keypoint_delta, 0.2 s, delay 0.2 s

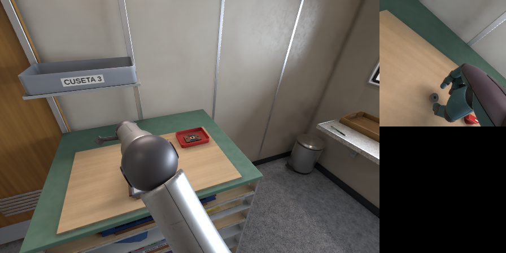R -273 573 630, 0 100 0, -34 0 94, 20, tips 14 22 124, 15 72 125, 6 44 74, -10 40 66, -22 39 60. Base. Camera 625, 0 55 84, 100 0 0

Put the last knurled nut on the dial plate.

R500526499499499504503499496t500500500i500500500m500500500r500500500l500500500 B500500500
